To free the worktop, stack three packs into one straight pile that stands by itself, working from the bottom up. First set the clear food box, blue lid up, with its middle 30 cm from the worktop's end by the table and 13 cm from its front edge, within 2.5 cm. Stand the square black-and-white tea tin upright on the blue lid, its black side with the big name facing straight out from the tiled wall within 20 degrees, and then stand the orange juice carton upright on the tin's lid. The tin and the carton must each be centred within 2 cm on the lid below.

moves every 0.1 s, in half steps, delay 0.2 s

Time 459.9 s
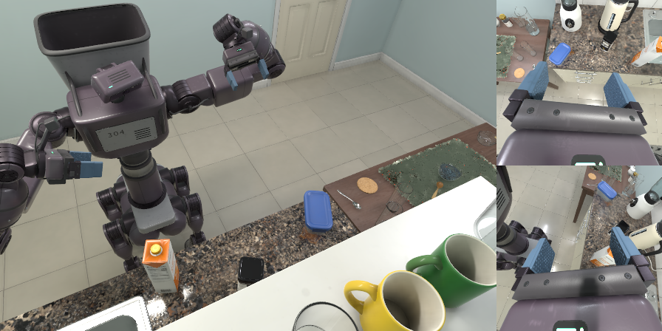C548 R408653386577546544563460433094e326704356 L509632456543554428410517459094e532663539

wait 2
L503498497497500500500
L506494495494498503500
L509492492490496504500
L512488486487494504500
L518486484483494505500
L522482480478492506500
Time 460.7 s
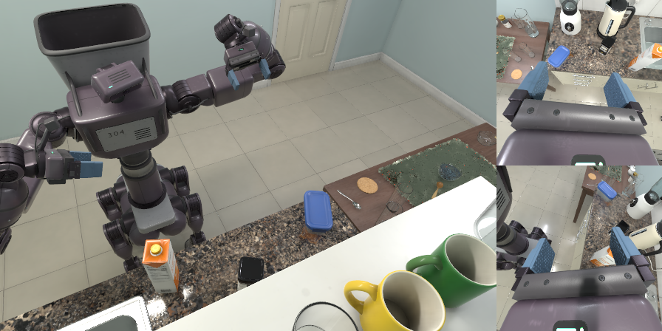C548 R408653386577546544563460433094e326704356 L511630454544550426411512455094e532664539

L527478479476492506500
L528474477473492506500
L532472476469490507500
L538468476464490508500
L541466476463492507500e505516493
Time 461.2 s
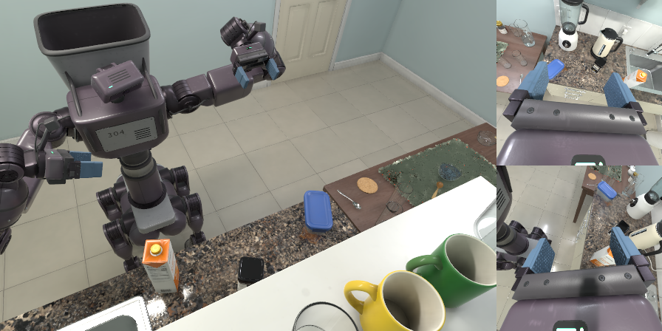C548 R408653386577546544563460433094e326704356 L519623447548532418415492447094e532665539

L541462476460492507500e507520493
L544462477457492506500
L548462478457492504500
L548460481456496502500
L545460484456498502500
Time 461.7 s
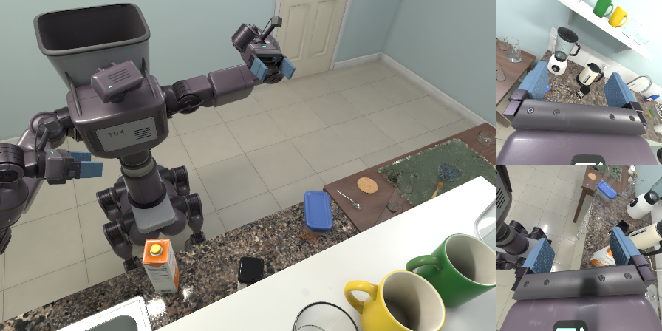C548 R408653386577546544563460433094e326704356 L530613441553506415420469448094e533670538

L545462484456500499500
L542466484456502496500
L538470485458506495500
L532474485461508492500
L528480486467510490500e506520495
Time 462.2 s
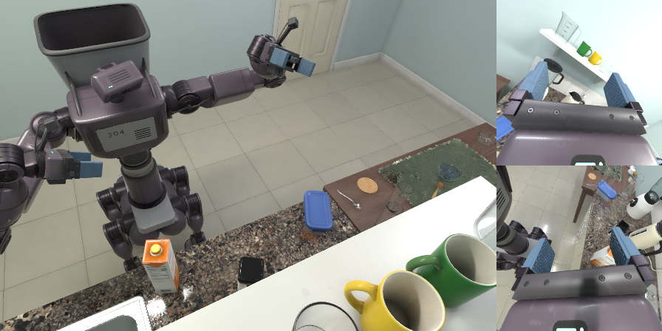C548 R408653386577546544563460433094e326704356 L542603437551468420419451468094e534675537

Re500500500 L519488483471514486500e503522494
L512494481474518483500e503522492
L504500478478520482500e503518492
L496508474487522480500e503516492
L489514470493524477500e505520487
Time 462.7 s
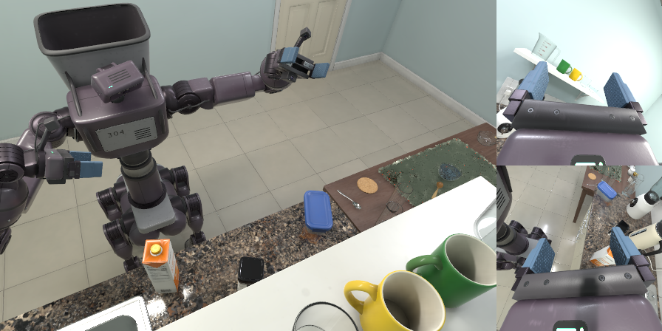C548 R408653386577546544563460433094e326704356 L546600432535445424410457490094e536680535

L485524468498524477500e503514489
L482536465505524476500e503514492
L481548461514524477500e503512489
L484562453521524478500
L485572454525522480500e504510486
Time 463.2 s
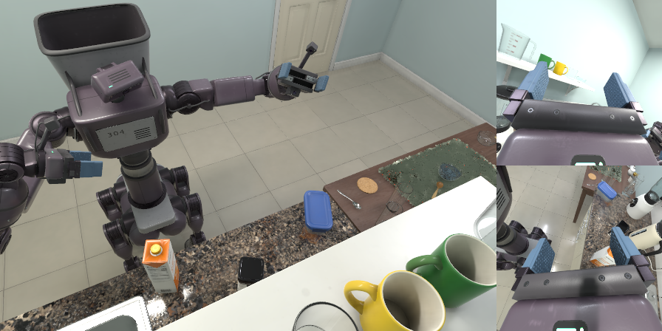C548 R408653386577546544563460433094e326704356 L542608422505442419403477511094e537685532

L488584457531520483500e504512486
L495598453539518486500e502510493
L501606456543514488500e502508490
L506610462546510488500e502510493
L513616467549506491500e504510486
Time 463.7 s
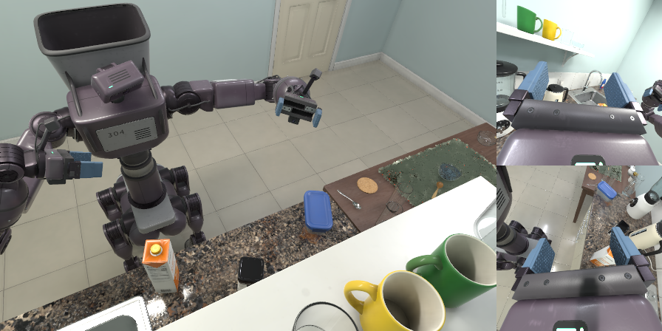C548 R408652386577546544563460433094e326704357 L540632410482470406404486523094e537688529

L521618473550502492500e504508486
L527620479551498494500e502508493
L530616489553494495500e502504490
L534614496551490497500e502506490
L540612502550486498500e502508490
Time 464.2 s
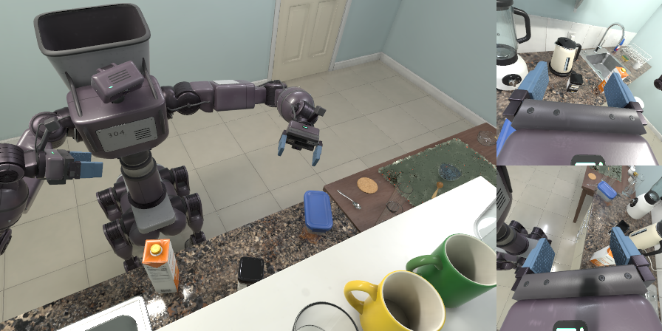C548 R408652386577546544563460433094e326704356 L546663403480517403403482517094e538691526

L542606508547484498500e502506490
L543596515545480497500e502504493
L543588520543478496500e502504490
L541580522540478496500e502504490
L541572525537478496500e502502490
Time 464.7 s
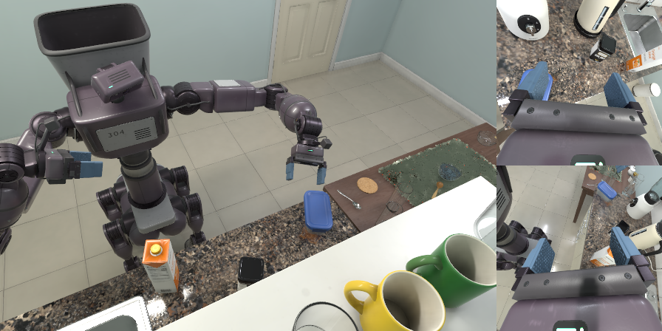C548 R408653386577546544563460433094e326704356 L557691405496557418402482493094e538693523

L538564527533478497500e502504490
L536554527530478497500e500506494
L533548527527480497500e502502493
L530540524523482495500e500502497
L526532522520482495500e500502494
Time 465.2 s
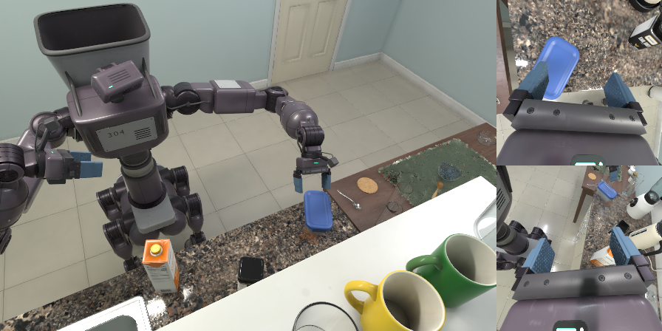C548 R408653386577546544563460433094e326704356 L568709413513580441406491467094e539694521

L522526521517484495500e500502494
L516522518513488496500e500502497
L512518513511490498500e502500496
L509512510509492498500e502500496
L505504506
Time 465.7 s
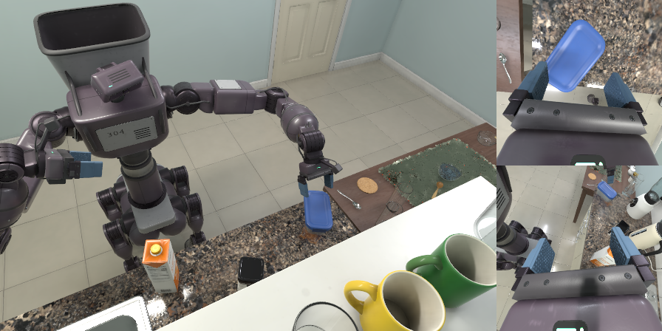C548 R408653386577546544563460433094e326704356 L573716417522586455411499455094e539695520

L503500503
hold
hold
L505516487500500500460
L511532476501500501460
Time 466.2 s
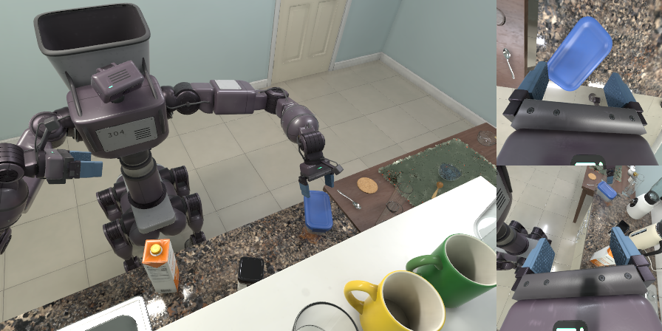C548 R408653386577546544563460433094e326704356 L574716418523586455411500454094e539695520

L513540472501500501460
L513540475500500500460
L511538479499500499467
L511536482
L509532483
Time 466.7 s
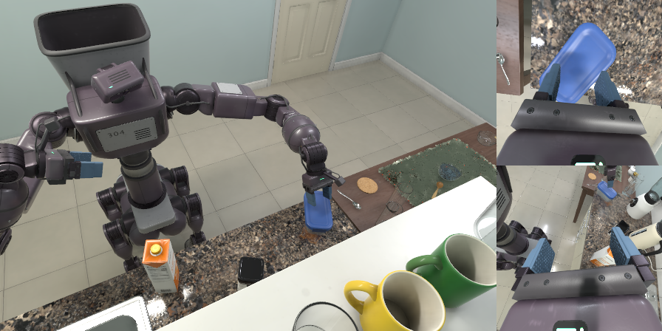C548 R408653386577546544563460433094e326704356 L577726411523587455411500454046e539701513

L506528486
L506520489500500500500
L503518492
hold
L501504499
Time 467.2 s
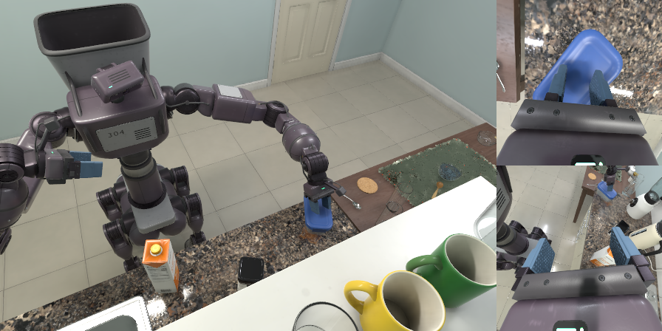C548 R408653386577546544563460433094e326704356 L579733408523587456411500454040e539705510

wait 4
L500502500
L500504500
L496506496
L485508487
L470508473500504500500
L457508461500508500500
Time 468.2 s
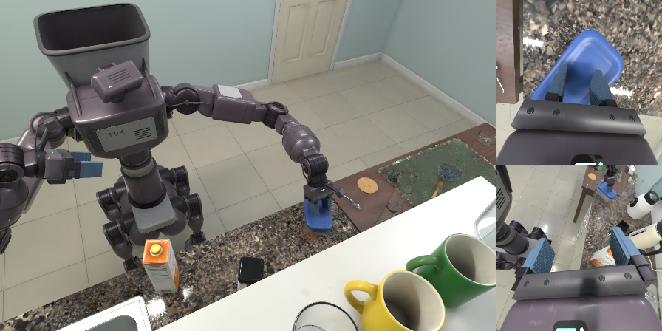C548 R408653386577546544563460433094e326704356 L578733407523586455411500454040e538706509

L447508454501510501500
L441510450501510501500
L440508449500510500500
L439508448500510500500
L440508449500510500500
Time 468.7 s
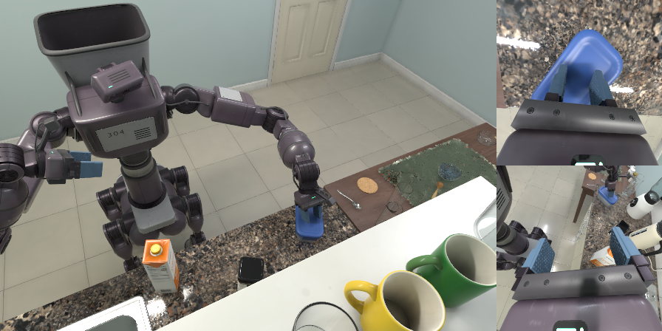C548 R408653386577546544563460433094e326704356 L566733397520587454408500460040e538709501

L440508449500510500500
L440508449500512500500
L442508448500512500500
L447508454501510501500
L456508464501506501500
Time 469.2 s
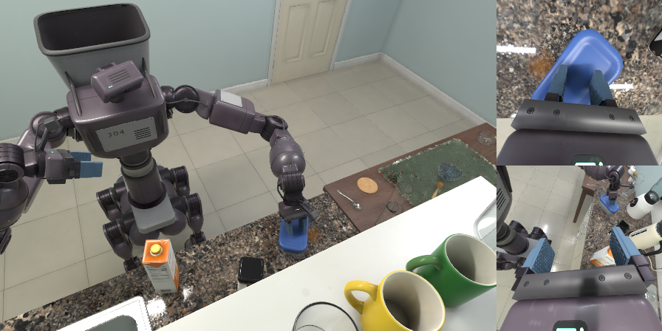C548 R408653386577546544563460433094e326704356 L550733384516587452405500469040e536712489

L471508475500504500500
L486508488
hold
hold
L495476494499504501523
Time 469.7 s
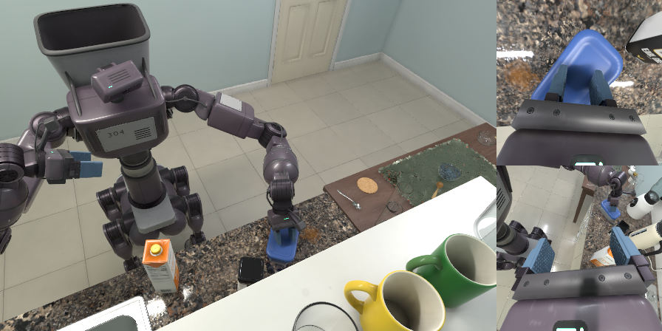C548 R408653386577546544563460433094e326704356 L543733377514587452404500473040e535713484

L486450488499510501540
L470436473499518499540
L448444461500522500540
L439456450499524501540
L435466446499524501534
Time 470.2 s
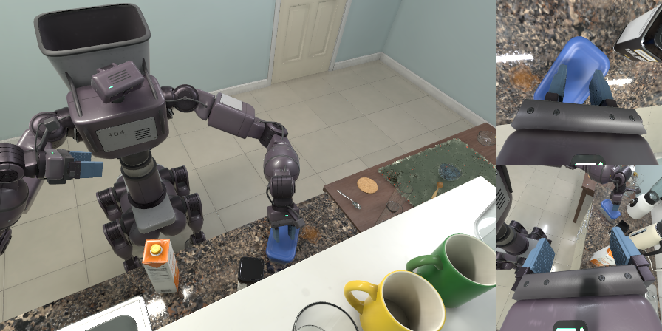C548 R408652386577546544563460433094e326704356 L536721372508586450401500485060e535709478

L432472446500524500500
L432472446500522500500
L440478452499520501500
L452482459499516501500
L471490477500510500500
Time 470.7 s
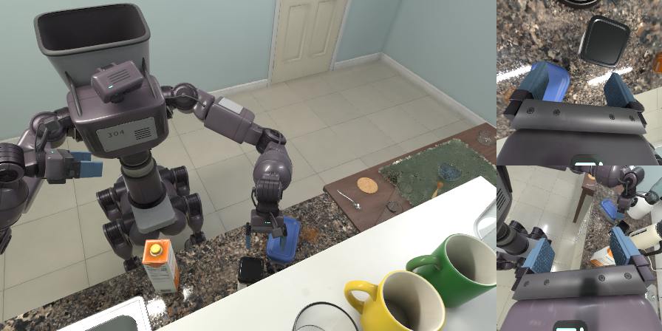C548 R408653386577546544563460433094e326704356 L519713358497586449400500506094e531706462

hold
hold
hold
hold
hold
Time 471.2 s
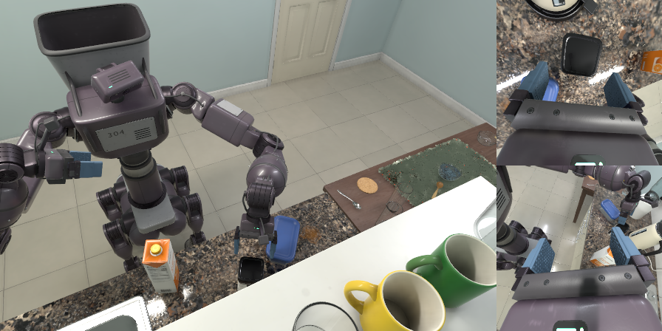C548 R408653386577546544563460433094e326704356 L515712355494586450401500511094e529705458

L497528484499502501500
L493554469
L492570461500502500500
L492566461e474532475
L493554469
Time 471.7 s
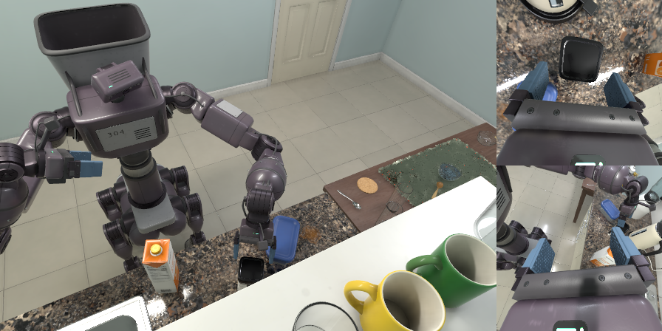C548 R408653386577546544563460433094e326704356 L514720351493586449401499512094e526709455

L495540477
L499520487
L499508496
hold
L500500500500500500496
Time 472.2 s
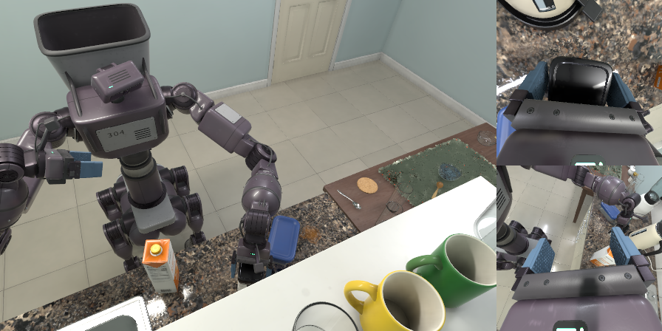C548 R408653386577546544563460433094e326704356 L513730344493586449401499512094e522714452

hold
hold
hold
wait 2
L500500500500500500496
hold
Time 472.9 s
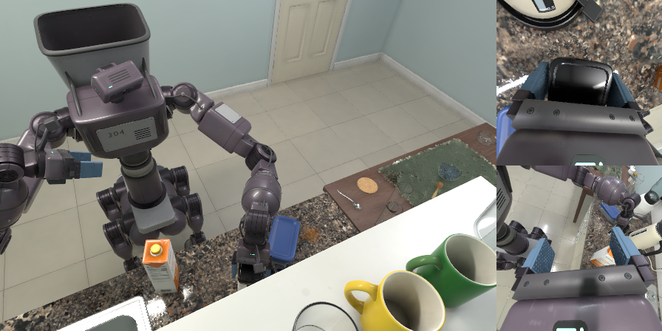C548 R408653386577546544563460433094e326704356 L513730344493586449401499512086e522714452

L500500500500500500496
hold
L500500500500500500496
hold
L500500500500500500496
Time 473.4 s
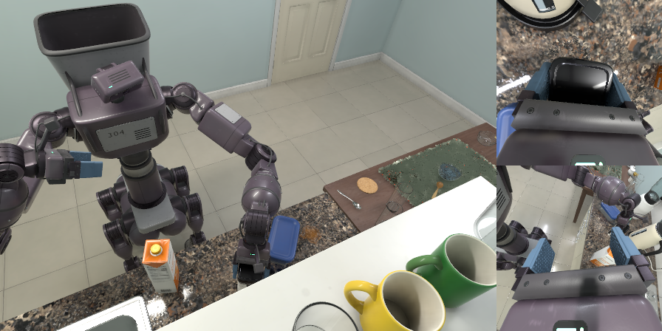C548 R408653386577546544563460433094e326704356 L513730344493586449401500512082e522714452

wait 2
L500472500500498500500
L501442501500494500500
L507412505499486499500
L512402513500480500500
L524402524500476500500
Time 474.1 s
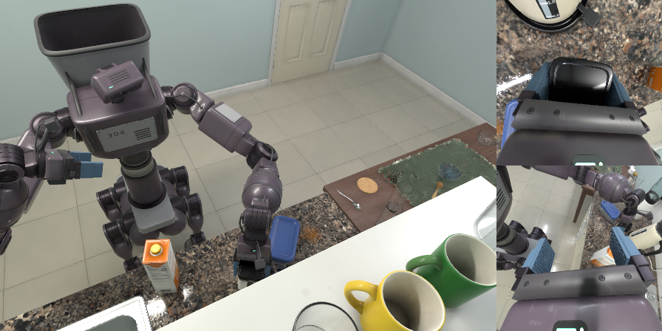C548 R408652386577546544563460433094e326704356 L514717345497586448400500505081e524708451

L536416537500476500500
L551436556500476500500
L560456569500476500500e531486552
L567478577500474500500
L568492578501474499500
